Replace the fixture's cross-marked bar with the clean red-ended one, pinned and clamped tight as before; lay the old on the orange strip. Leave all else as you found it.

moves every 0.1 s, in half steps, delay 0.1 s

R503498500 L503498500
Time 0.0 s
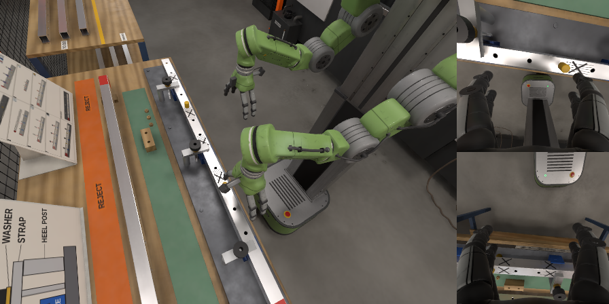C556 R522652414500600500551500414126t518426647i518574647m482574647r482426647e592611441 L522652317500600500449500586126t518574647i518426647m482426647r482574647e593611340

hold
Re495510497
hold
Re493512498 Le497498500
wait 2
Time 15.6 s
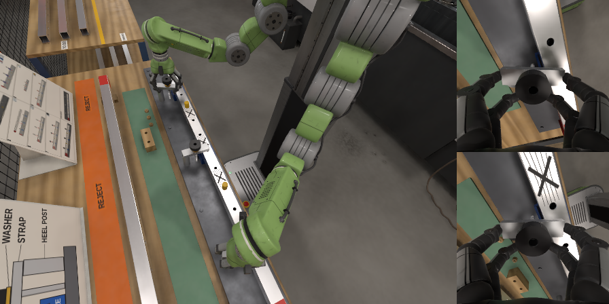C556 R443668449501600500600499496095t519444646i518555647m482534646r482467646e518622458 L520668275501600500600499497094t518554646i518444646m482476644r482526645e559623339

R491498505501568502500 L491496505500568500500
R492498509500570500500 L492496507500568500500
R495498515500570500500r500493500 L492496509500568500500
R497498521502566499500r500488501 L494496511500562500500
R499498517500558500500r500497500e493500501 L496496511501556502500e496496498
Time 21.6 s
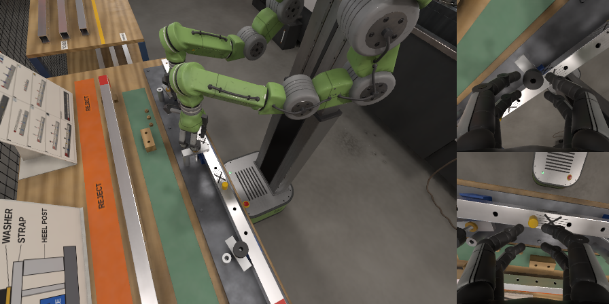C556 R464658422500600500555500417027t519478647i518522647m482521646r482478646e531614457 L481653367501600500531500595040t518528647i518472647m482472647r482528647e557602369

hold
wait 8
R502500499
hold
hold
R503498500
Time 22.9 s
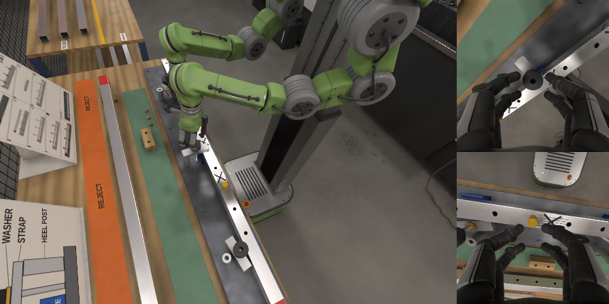C556 R464659422500600500555500417027t519478647i518522647m482521646r482478646e531614456 L481653366500600500531500595040t518528647i518472647m482472647r482528647e557602369

hold
R503500500 L503500500
R503508500 L503512500
R503516500 L503526500
R503522500 L503532500498500501500
R503524500 L504530499t500497500i500503500m500503500r500497500
R504524502 L504518499t500491500i500509500m500508500r500492500
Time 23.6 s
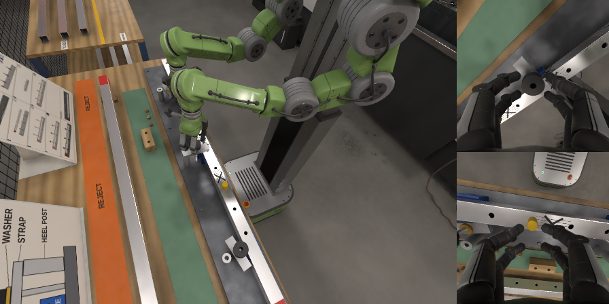C556 R464663422500600500555500417027t519478647i518522647m482521646r482478646e531615457 L481658366500600500531500595040t518528647i518472647m482472647r482528647e558604369

R504520502500500500500t500504500i500497500m500498500r500502500 L503506500t500488500i500512500m500512500r500488500
R503512500t500506500i500495500m500496500r500505500 Lt500492500i500508500m500508500r500491500
Rt500506500i500495500m500496500 L503500500t500493497i500510496m500510496r500490496
Rt500506500i500495500m500496500r500505500 Lt500482491i500525487m500526487r500475487
Rt500501499i500495500m500496500r500505500 Lt500478488i500531483m500532483r500469483
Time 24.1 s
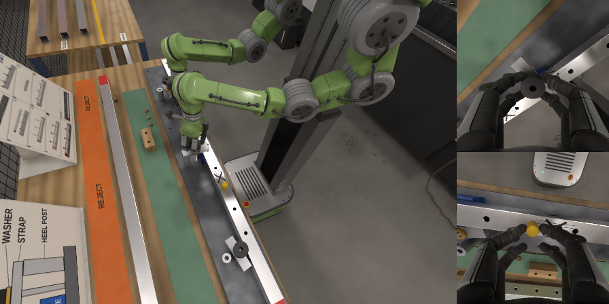C556 R464666422500600500555500417018t519484647i518518647m482518646r482482646e532617457 L482660366500600500531500595022t518519647i518481646m482480646r482520646e558605369

Rt500500499i500499500m500496500r500505500 Lt500478489i500531483m500532483r500469484
R503500500m500496500r500505500 Lt500477488i500534481m500535481r500465481
Rm500496500r500505500 Lt499478489i500533482m500533482r500467482
Rm500496500r500505500 Lt499483492i500528486m500528486r500471486
Rm500496500r500505500 Lt499481491i500530484m500530484r500469484
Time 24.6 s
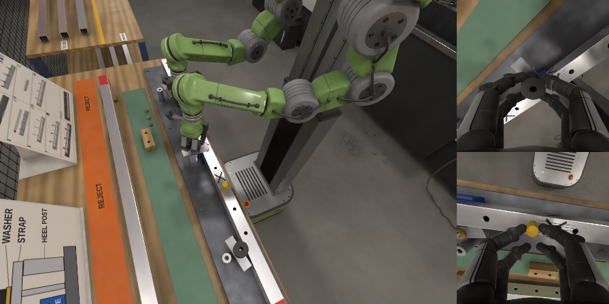C556 R464667422500600500555500417018t519483647i518517647m482512646r482489647e532617457 L482661366500600500531500595017t520516645i518483645m482483645r482518645e559605369

Rm500495500r500505500 Lt499478489i500534481m500534481r500465481
Rm500495500r500504500 Lt499475487i500537477m500537478r500461477
Rm500495500r500503500 Lt498474486i500539476m500539476r500460475
Rt500503499i500495498m500497498r500504498
Rt500508497i500487495m500490495r500511494
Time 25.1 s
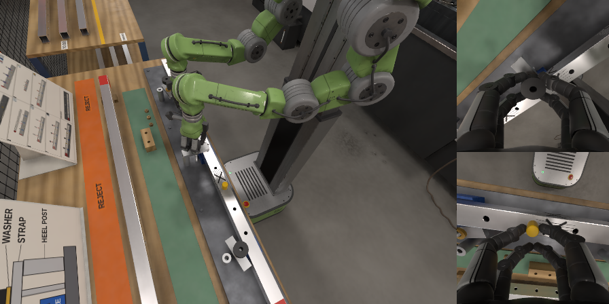C556 R464667422500600500555500417018t519483647i518517647m482507647r482494647e532617457 L482661366500600500531500595016t520516645i518483645m482483645r482518645e559605369

Rt500513495i500481492m500483491r500518490
Rt500514494i500480491m500482490r500519489
Ri500481492r500518490
Rm500482491
L503494500
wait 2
R503492500 L504494499500470500500
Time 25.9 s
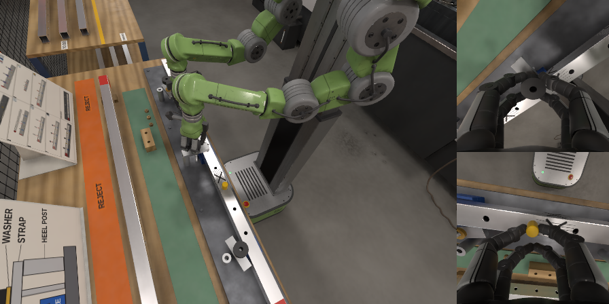C556 R464667422500600500555500417014t519485646i518515646m482506646r482496646e532617457 L482661366500600500531500595016t519516645i518484645m482483645r482518645e559605369

R503486500 L504494499500440500500
R503482500 L503494500500426500500
R503478500 L503492500500420500500
R503474500 L503492500498416501500
R504472502 L503494500498416501500
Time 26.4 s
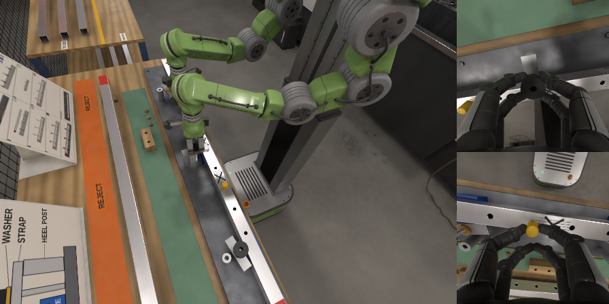C556 R464662422500600500555500417014t519485646i518515646m482506646r482496646e532616457 L482660366501600500472500596016t519516645i518484645m482483645r482518645e558607369

R501468502 L503492500501412502500
R501466502 L503492500501408502500i501538476m501538476r501460475
R503464500 L503494500498408501500i501538476m501538476r501460475
R502462499 L503492500498406501500i501538476m501538476r501460475
R493460492 L502492499500402500500i501538476m501538476r501460475
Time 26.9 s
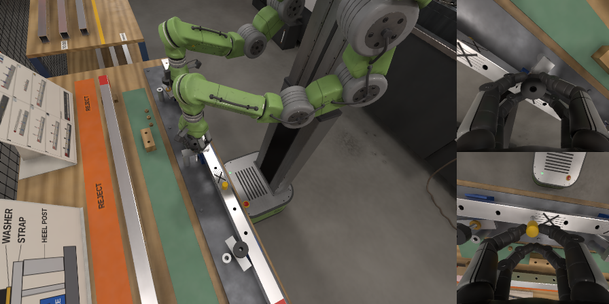C556 R464654422500600500555500417014t519485646i518515646m482506646r482496646e531612457 L482660366500600500410500543016t519516645i518484645m482483645r482518645e558611369

R481464485 L502494499500402500500i501538476m501538476r501460475
R453480467e445472471 L502492499500400500500i501538476m501538476r501460475
R427496447499500498500 L502492499500398500500i502538476m502538476r502460475
R412504436 L502494499500398500500i502538476m502538476r502460475
R410504433 L502492499500400500500i502538476m502539476r502460475
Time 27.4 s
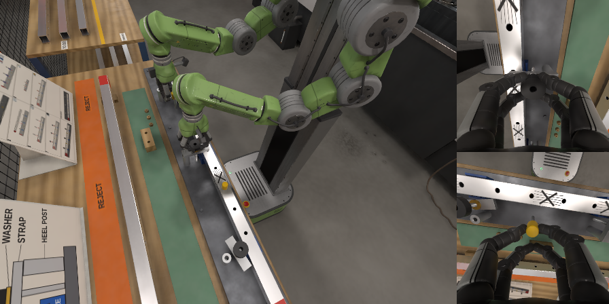C556 R451649413501600500555499417014t519485646i518515646m482506646r482496646e519605450 L482660366500600500412500452016t519516645i518484645m482483645r482518645e557615369

R411506434 L502492499500398500500i502538476m502539476r502460475
R414510435 L502492499498398501500i502539475m502539475r502460475
R421526439 L502492499498398501500i502538476m502539475r502461475
R430544447 L502492499500398500500i502538476m502539475r502460475
R447550461 L502492499500400500500t498475486i502538476m502539475r502460475
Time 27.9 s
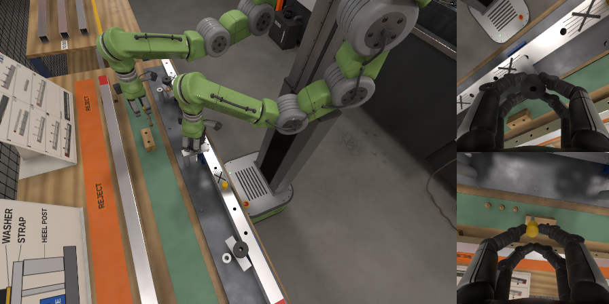C556 R428654396502600500555499417014t519485646i518515646m482506646r482496646e495599436 L482660366500600500489500401016t519516645i518483645m482483645r482518645e557619369

R468544475498498504500 L502492499500402500500i502538476m502539475r502460475
R487526488 L503492497500402500500i502538476m502539475r502461475
L503492497500404500500i502538476m502539475r502461475e492502499
L503492497498406501500i502538476m502539475r502461475e493498501
R504498502500500503500 L503492497498408501500i502538476m502539475r502461475e494496500
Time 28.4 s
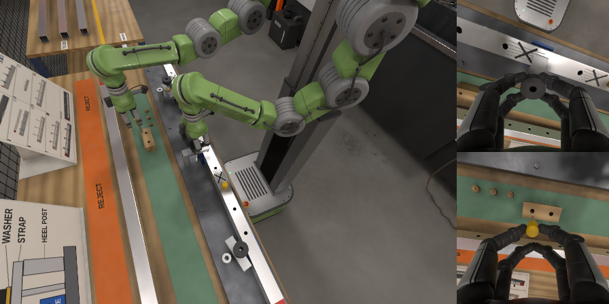C556 R421662391501600500556499417014t519485646i518515646m482506646r482496646e487598431 L482660366500600500572500431017t519516645i518483645m482483645r482518645e556622369

L503492497500410500500i502538476m502539475r502461475e493496501
L503492497500412500500i502538476m502539475r502461475e493496501
R504498499 L503492497500416500500i502538476m502539476r502461475e496496498
L503492497500420500500i502538476m502539476r502460475e496496501
L503492497500424500500i502538476m502539476r502460475e496496498
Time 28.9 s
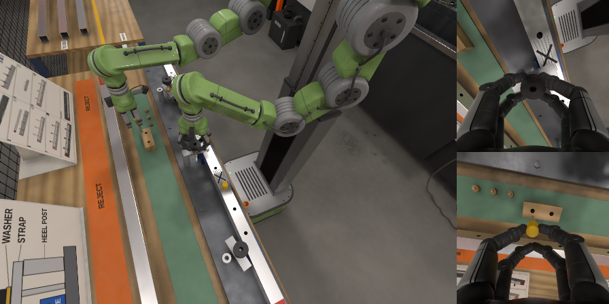C556 R421662391500600500556500417014t519485646i518515646m482506646r482496646e488599431 L482660366500600500600500506017t519516645i518483645m482483645r482518645e555622369

L503492497498432501500t499480491i502530484m502531484r502468483
L504492499498458501500t500493497i501511496m501511496r501488496
L504490499500484500500t500501500i500499500m500499500r500500501
Lr500501500
L503494497t499501499i500499499m500499499r500501499
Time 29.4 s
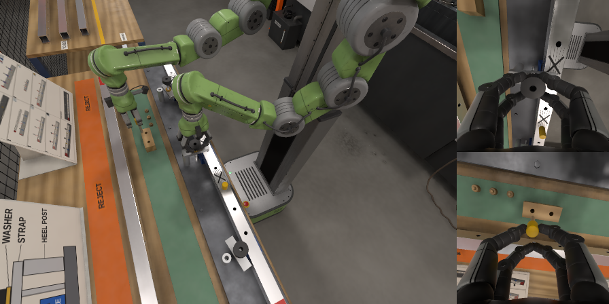C556 R421662391500600500556500417014t519485646i518515646m482506646r482496646e488598431 L482660366500600500589500546021t520518645i518481646m482481646r482520646e555622369

L505498496500502500500t499501499i500499499m500499499r500501498
L508500493500504500500t499505500i500495500m500495500r500505499
L509502489500506500500t499513501i500487501m500487501r500513501
L509504486t499521500i500479500m500483501r500517501
L508506488500504500500t500523500i500477500m500480501r500519501
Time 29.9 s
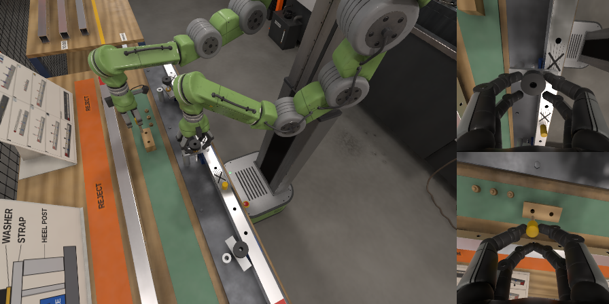C556 R421662391500600500556500417014t519485646i518515646m482506646r482496646e488598431 L482659365500600500590500543041t518529646i518472646m482473646r482528646e556622369

L506504489500506500500t500518500i500480500m500481500r500519500
L506504492t500515500i500483500m500481500r500519500
L506504495500504500500t500514501i500484501m500481500r500519500
L506512498500502500500t500513500i500486500m500484500r500515500
L504520499t500509500i500491500
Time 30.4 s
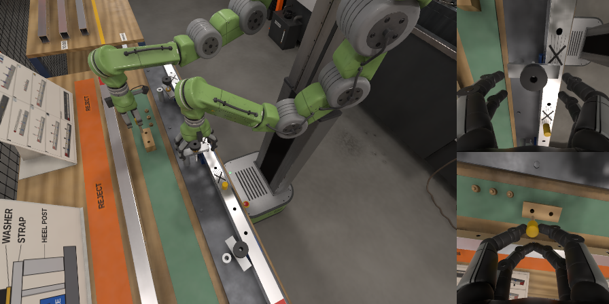C556 R421662391500600500556500417014t519485646i518515646m482506646r482496646e488598431 L483661362500600500592500540100t518558647i518442647m482443647r482557647e557622368

L501524502t500504500
L501522502m500498500r500502500
L503514500
hold
hold
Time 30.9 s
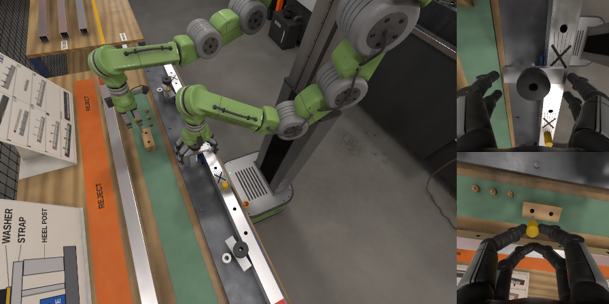C556 R421662391500600500556500417014t519485646i518515646m482506646r482496646e488598431 L484666362500600500592500540112t518564647i518436647m482436647r482564647e558624368

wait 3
L501500502
L501502502
hold
hold
L503498500
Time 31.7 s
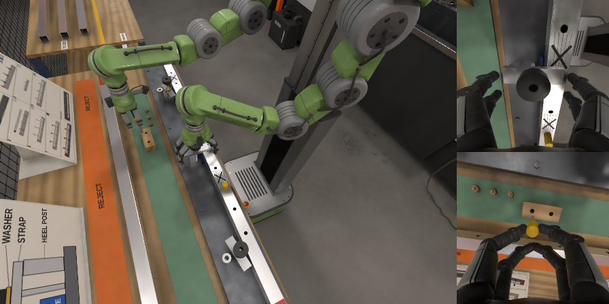C556 R421662391500600500556500417014t519485646i518515646m482506646r482496646e488598431 L484667362500600500592500540112t518564647i518436647m482436647r482564647e558625368

hold
R504500502
R507502505
R509504508
R511504506
R510504505
R508506506
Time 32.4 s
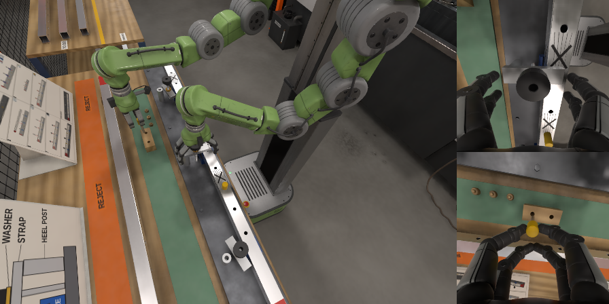C556 R422663392500600500556500417014t519485646i518515646m482506646r482496646e489600432 L484667362500600500592500540112t518564647i518436647m482436647r482564647e558625368

R509508508
R507506505
R504508502
R503510500
R503510500
